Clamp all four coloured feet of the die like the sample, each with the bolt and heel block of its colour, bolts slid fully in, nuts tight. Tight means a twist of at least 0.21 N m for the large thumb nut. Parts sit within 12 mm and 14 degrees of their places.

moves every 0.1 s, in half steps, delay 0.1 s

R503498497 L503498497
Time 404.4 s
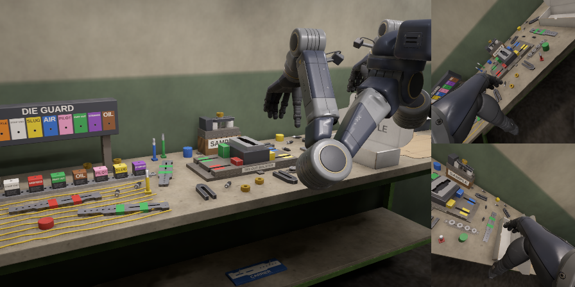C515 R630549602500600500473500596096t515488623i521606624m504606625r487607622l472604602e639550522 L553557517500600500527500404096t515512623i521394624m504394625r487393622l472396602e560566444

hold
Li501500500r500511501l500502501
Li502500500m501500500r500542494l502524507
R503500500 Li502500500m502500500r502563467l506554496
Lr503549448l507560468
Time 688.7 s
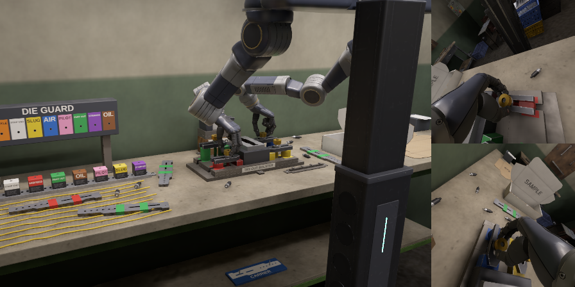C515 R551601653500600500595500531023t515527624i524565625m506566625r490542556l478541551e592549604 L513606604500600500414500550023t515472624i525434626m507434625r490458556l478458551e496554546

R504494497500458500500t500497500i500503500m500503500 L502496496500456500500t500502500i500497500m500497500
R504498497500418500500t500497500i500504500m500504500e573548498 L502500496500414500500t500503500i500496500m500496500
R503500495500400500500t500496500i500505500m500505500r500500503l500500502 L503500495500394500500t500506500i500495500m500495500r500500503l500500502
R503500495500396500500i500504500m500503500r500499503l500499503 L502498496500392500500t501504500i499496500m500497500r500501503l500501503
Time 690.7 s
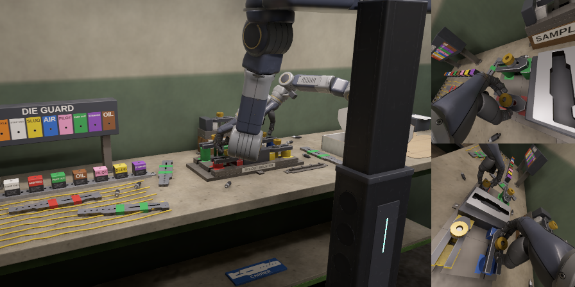C515 R552601653501600500407501463037t515521624i524573625m506573626r490540566l479539560e633548617 L514606603500600501596500471038t515479625i524426626m507427625r490460566l479461560e523575520

L502496496497474501500
R503496495502496501500 L503498495498494499500
hold
hold
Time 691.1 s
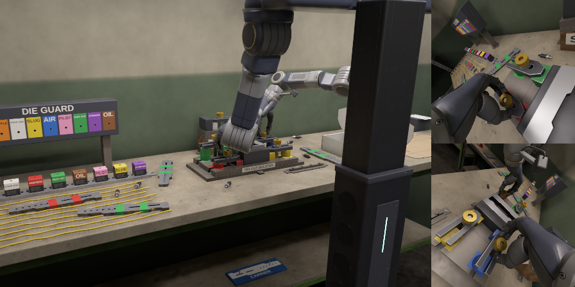C515 R551601653500600500422500437037t515521624i524573625m506573626r490540566l479539560e625543621 L514606604499600500600501502038t515479625i524426626m507427625r490460566l479461560e521572530

hold
hold
R498500499 L498500499
R498502499 L496502498
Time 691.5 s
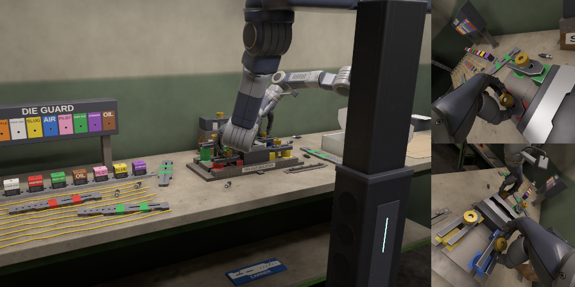C515 R551601653500600500422500437037t515521624i524573625m506573626r490540566l479539560e625543621 L514606604500600500600500502038t515479625i524426626m507427625r490460566l479461560e521572530

R499500497 L496502498
hold
hold
Ri500499500m500499500 Lt500499500i500503500m500501500
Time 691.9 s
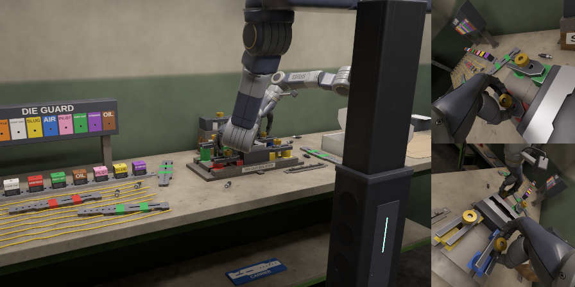C515 R551601653500600500422500437037t515521624i524573625m506573626r490540566l479539560e625543621 L514606604500600500600500502038t515479625i524426626m507427625r490460566l479461560e521572530

R501500498t500504500i500495500m500494500 L503498499t500495500i500507500m500505500
hold
R502500496500498500500t500504500i500495500m500494499 L501500498500498500500t500495500i500507500m500505500
Rt500503500i500495500m500494499 Lt500495500i500507500m500505500
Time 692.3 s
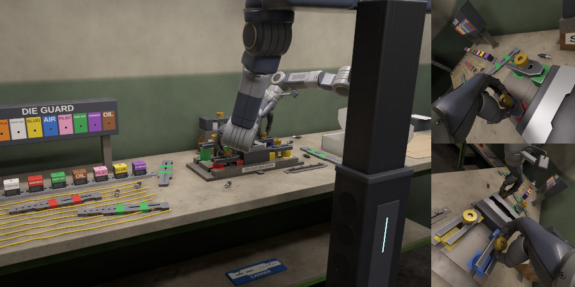C515 R551601654500600500422500437029t515524624i524568625m506568626r490540566l479539560e624543621 L514606604500600500600500502028t515475625i524432626m507432625r490460566l479461560e521572530

Rt500503500i500495500m500497500 Lt500498500i500502499m500505500
R501498498500508500500t500499500i499499500m501500500 L502500496501508498500t500495499i499504499m500502499
R501500498501544498500t501508499i499497499m500497499r500500499l500501499e544522485 L502500496501548498500t501486496i498507497m499505497r500500498l500500498e496512455
R502500496501582498500t502516496i499493498m500493497r500500497l501500497 L500500496500588500500t502479493i498511497m499508496r500500497l501500497
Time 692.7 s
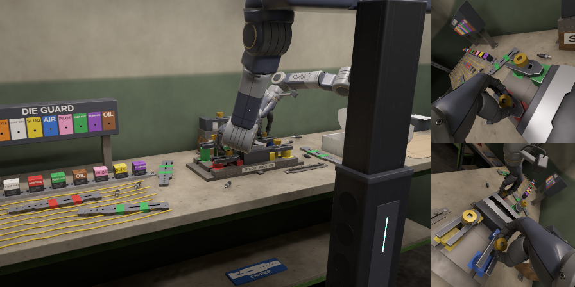C515 R551601654500600500419500442027t515524624i524566626m507566626r490540566l479539560e625543621 L514606604500600500600500496025t516474625i524435626m507434625r490460566l479461560e521572530

R503498495500596500500t502519494i499491497m499491496l501500497 L501500494500600500500t501479493i498511496m500509496r500500497
R503498495501594503500t502518494i498491497m499490496r500500497l501500497 L503498495500598500500t500479494i499512497m500510497r500500497l501499497
R500498496500590500500t502517495r500500497l501500497 L502500496500594500500t500480494r500500497
R497496496500586500500t502518495m500490496r500500497 L501500498503590499500r500500497l500500498
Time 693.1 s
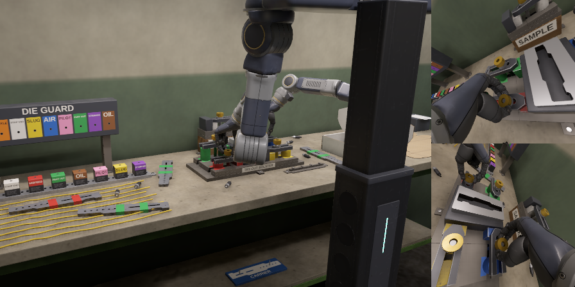C515 R552602653500600500400500507023t515527624i524565625m506566625r490540562l479539556e639554611 L514607604501600499572499431022t516472624i524435626m506434625r490460562l479461556e527576511

R499496497500584500500r500500497l500500498e503532461 L499498497503590499500i498512496m500510496r500500497l500500498
R499496497500586500500r500500497l500500498 L499498497502590501500
R499496497500588500500l500501498 L499500497502592501500r500499497l500499498
R499496497500592500500 L499498497501598498500
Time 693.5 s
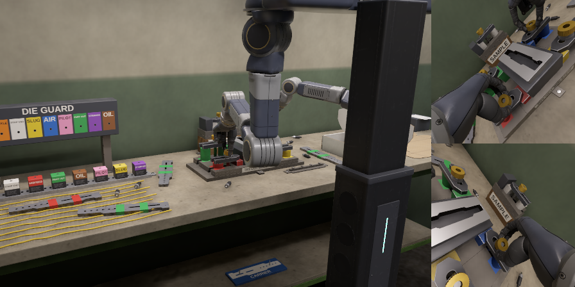C515 R551602653500600499424501565023t514527624i523565625m506566625r491540559l479539553e640562601 L514607604500600499514499401022t516472624i525436626m506434625r490460559l479460553e535577505

R499498497501600498500r499501498l500501499e446512492 L497498496501604498500
R499498497501604498500 L499498497501610498500r500499499l500499499
R501498498501604498500 L499498497501610498500
R501498498501606498500r500502499l500501499e412474530 L501498498500610500500e390458567
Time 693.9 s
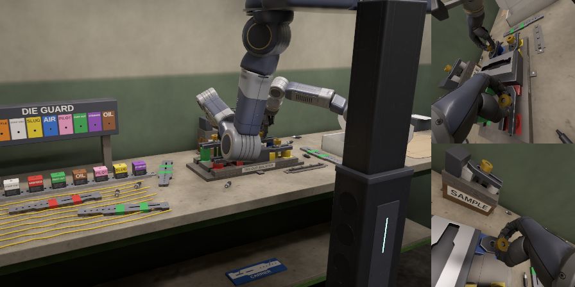C515 R551602653499600499478500598023t514527624i523565625m506566625r490541557l479540552e630566598 L514607604500600500448500414022t516472624i525436626m506434625r490459557l479459552e520575513

R501498498499606497500 L501498498500610500500t500480493r499499499l500499499
R501496498499606497500 L500498500500610500500
R501496498498604499500 L502498501501610498500
R501496498500604500500 L503498499500610500500
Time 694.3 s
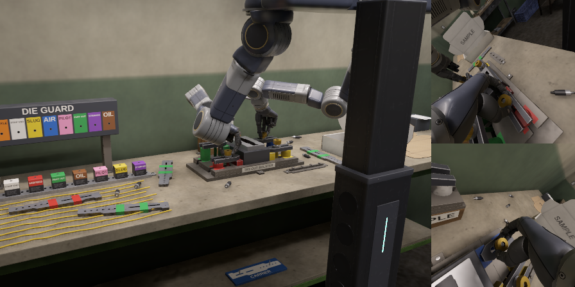C515 R551602653500600500561500579023t514527624i523564625m506566625r490543556l478541551e610560603 L513607604500600500401500489022t516472624i525436625m506434625r490458556l478458551e500565528

R501496498500602500500t502517495i499492498l500501500 L503498499500608500500
R500496496500568500500t502513496i500494498m500492497 L503496499500574500500
R503496495500528500500t502515496i500493498m500491497
Rt501512497i499495499m499492497
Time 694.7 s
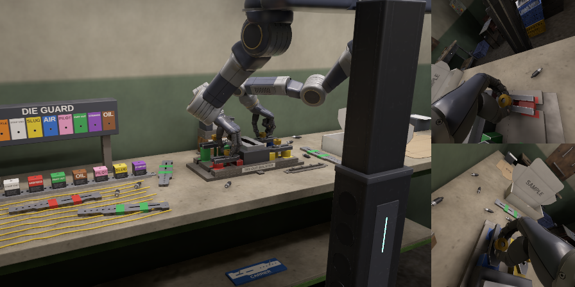C515 R550602653500600500595500533023t514527624i524565625m506566625r490543556l478542551e592549604 L513607604500600500413501549022t516472624i525436625m506434625r490458556l478458551e495554545

R502496496 L502496496500500500500
R501496498500498500500
Rt501511497m500493497 Lt500483495i498509497m500508497r500499500
Rt501505499i500498499m500497499 Lt500493498i499504499m500504499
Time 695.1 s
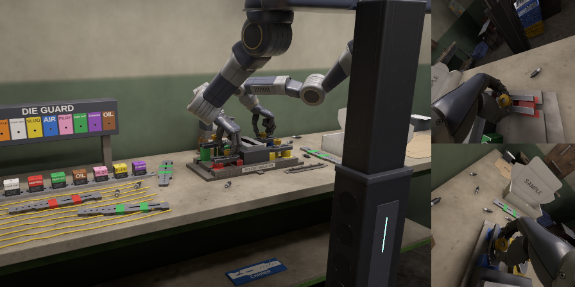C515 R551602653500600500595500530024t515527624i524565625m505566625r490543556l478542551e591549604 L513607604501600500414501551022t516472624i525436625m506434625r490458556l478458551e495553546

Rt500499500i500501500m500501500 Lt500501500i500499500m500499500r500501500
Rt500498500i500502500m500502500 Lt500502500i500498500m500498500r500501500
R504498497500498500500t500497500i500503500m500503500 L501498498500498500500t500503500i500497500m500497500
R503498499500466500500t500496500i500504500m500504500e530518502 L502500496500464500500t500503500i500496500m500496500
R503500499500424500500t500496500i500506500m500505500r500500503l501498502 L502500496499420502500t500505500i500493500m500495500r500500503l500502503
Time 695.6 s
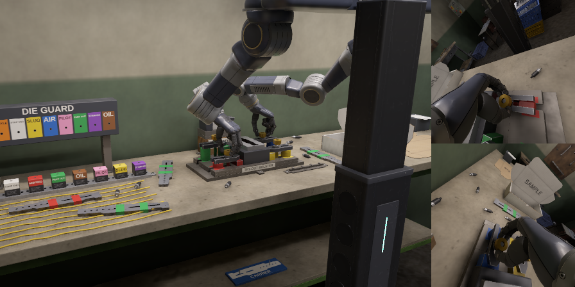C515 R550602653500600500595500531028t515525624i524568625m506568625r490543556l478542551e591549604 L513606604501600500413501550027t516475624i525434626m507432625r490458556l478458551e495553546

R505500496500402500500r500499504l500499503 L502500496501396503500r500501503l500501503
R505498494500396500500r500498507l501498505 L502498496502392501500t499502500i499497500r500501507l501502506e532558409
R503498495500396500500m501500500l500499504e597540488 L504498497500390500500l501501504
R501500498500396500500r500501503 L504498497500390500500r500501504l500500503
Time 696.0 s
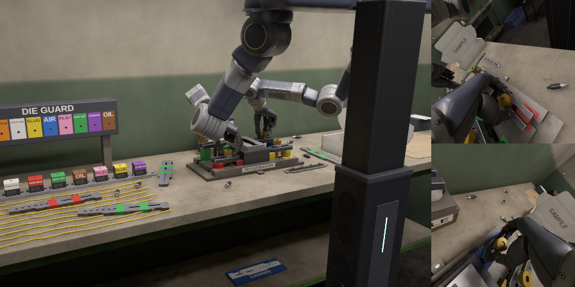C515 R551602653500600500556500583037t515521624i524573625m506573625r490541561l478541554e609559603 L513607604500600500401500483037t516480624i524427626m507427625r490459560l478460554e500564529

R503500499500396500500r500500502l500500502 L503500499500392500500r500500502l500500502
R503498499499396502500r500500502e583518476 L503500499500392500500r500500502
R503498499499396502500r500499502l500500502 L504498497500392500500r500500502
R503498499502398501500e564496500 L504498497499392502500l501500501
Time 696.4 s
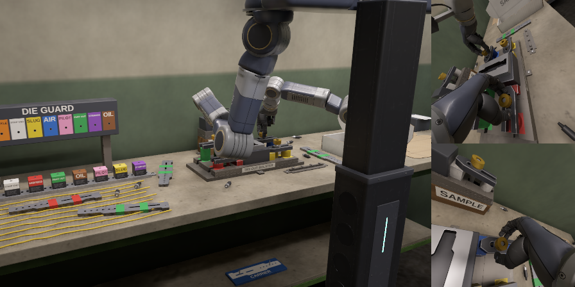C515 R551602653500600499481501598038t515521624i524573625m507573625r490541565l478540558e628565598 L513607604500600500445500416038t515480624i524427626m507427625r490460565l478460558e519575513

R503498499502404501500 L503500499499398502500
R504500502500410500500 L503500499499406502500l500501501
R501500503497412501500l501499501 L503500499499410502500
R501500503497416501500 L504502500499412502500
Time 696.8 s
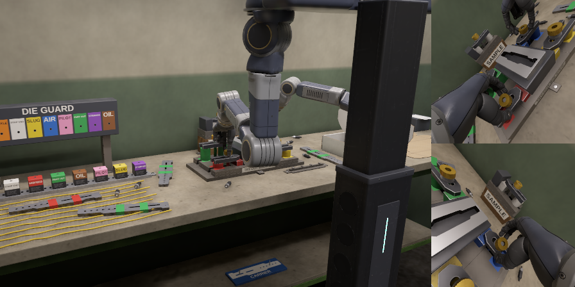C515 R551602653501600501421500561038t515521624i524573625m507573625r490540566l478540559e640563600 L514606603501600500519499402038t515480624i524427626m507427625r490460566l479461559e535576505

R502498501500416500500 L503502499500412500500
R500498500500414500500 L500500500500410500500
R500498500500412500500 L498498499499406502500
R500498500500406500500 L497498501501400503500
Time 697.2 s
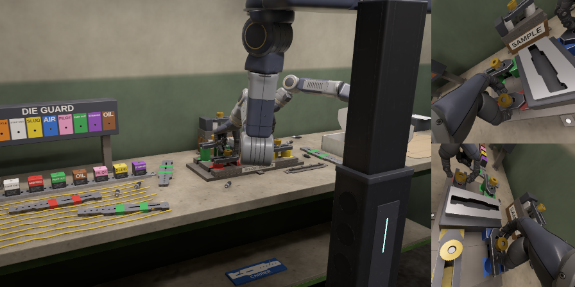C515 R552602653501600500400501502038t515521624i524573625m507573625r490540566l479539560e640554611 L514607604501600500575499434038t515480624i524427626m507427625r490460566l478461560e529576510

R498498499499400502500 L499498502502394501500
R496496498499424502500 L500496500500420500500
R499494497499464502500 L502496496498462499500
hold
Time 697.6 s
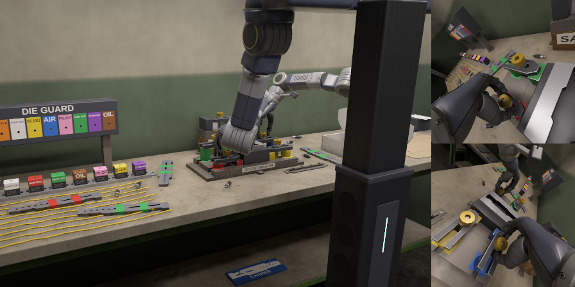C515 R551602654500600500420500441038t515521624i524573625m507573625r490540566l479539560e626543621 L514607604499600501600501497038t515480624i524427626m507427625r490460566l478461560e520572529

R503496495 L503498495
hold
hold
R497502501t500504500i500495500m500495500 L497502501t500496500i500506500m500505500
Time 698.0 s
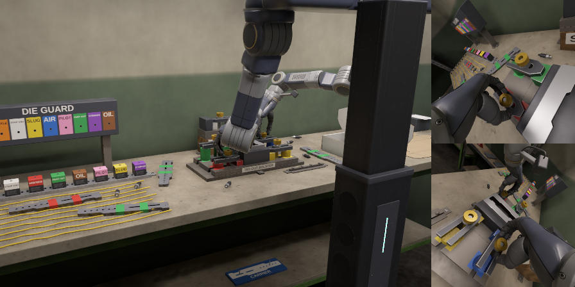C515 R551601653500600500422500437038t515521624i524573625m507573625r490540566l479539560e625543621 L514606604500600500600500502038t515480624i524427626m507427625r490460566l478461560e520572530

L497502501
R501500498500498500500i500495500m500495500 L498500499500498500500t500496501i500506500m500505500
R502498496t500503500i500495500m500495500 L499498497t500497501i500506500m500505500
Ri500495500m500495500 Lt500496500i500506500m500505500
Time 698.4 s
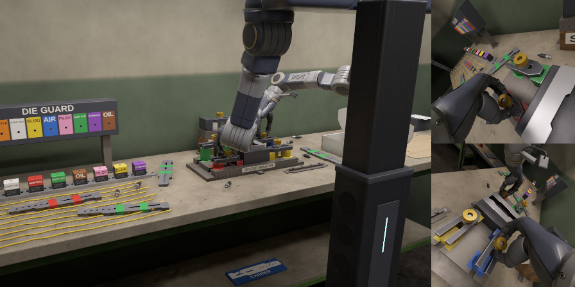C515 R551602654500600499422500437029t515524624i524569625m507568625r490540566l479539560e624543621 L514607604500600500600500502029t515476624i524433626m507432625r490460566l478461560e520572530

R501498498503508499500t500503501i500495500m500495500e508498502 L499500497500508500500t500498500i500502500m500501500
R501500498501544498500t501502499i499498499m500499499 L499500497500548500500t501490497i499504498m500503498r500500499l501500499e496510457
R502502496500582500500t501511497i499495498m499496498r500500498l500501498 L500502496500588500500t501481495i499508497m499507497r500500497l501499497
R503500495500596500500t502519494i498491497m499493496r500500497l501500497 L503500495500600500500t501476492i498511496m499510496
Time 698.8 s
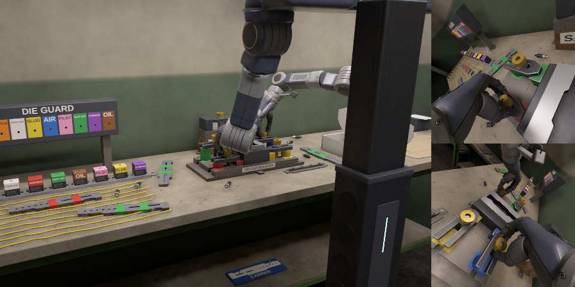C515 R551602654501600500415501448025t514525625i524565626m507564626r490540566l479539560e628544620 L513607604500600500599500488026t515475625i524435626m507434625r490460566l478461559e520573527

R501498494500594500500t503521494i499490497m499491497l501500497 L503500495500598500500t501477493r500500497l501500497
R500498496500590500500i498489497r500500497l501500497 L501500498500594500500i498512496r500500497l501500498
R498496495502586501500m500491497r500500497e524534458 L499500497501590498500l500500498
R497496496502584501500i498488497r500500497l500500498 L499498497503588499500r500500497l500500498
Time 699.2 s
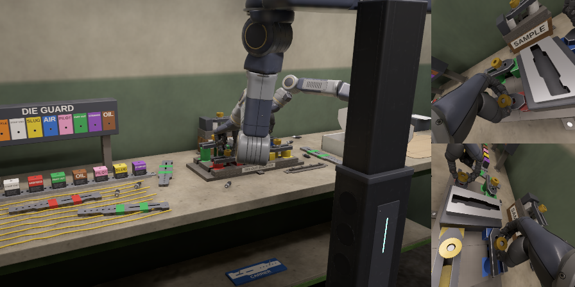C515 R551602654501600500401501515022t513527623i524565625m506564625r490540562l479539556e641555609 L514607604500600499566499425023t516473624i523435625m506434625r490460562l479461556e530576508

R497496496500584500500r500500497l500500498 L497498496503590499500
R497498496500586500500 L497498496503592499500r500499497l500499498
R497498496500594500500r500501497l500501498 L496498498502598501500
R497498496501600498500e440514489 L498500499500606500500
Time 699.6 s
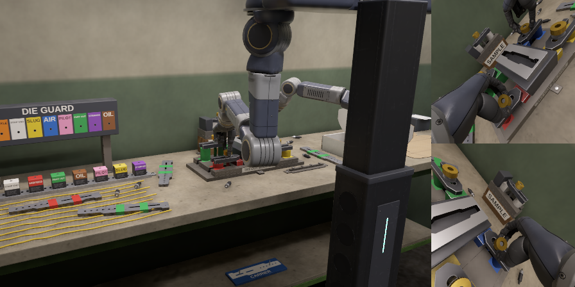C515 R551602653500600500429500570022t513527624i524565626m506563625r491540559l479539554e639563600 L514607604500600500505500400023t516473624i524435625m506434625r490460559l479460553e533577506

R497498496499604497500 L496500498500610500500t500479494r500499498l500499498
R497498496499606497500t505519494r499501499l500501499 L496498498501610498500e385468555
R499498497501606498500 L498498499501610498500
R498498499501604498500e404468528 L498498499500610500500r499498499l500499500
